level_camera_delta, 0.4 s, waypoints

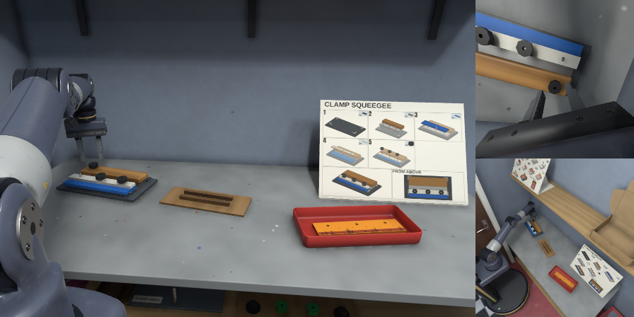R -467 377 919, 0 100 -1, -96 0 -29, 42. Base. Camera 458, 0 38 92, 100 -1 0

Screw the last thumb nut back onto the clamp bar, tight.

R498501502501496500500 B500500500
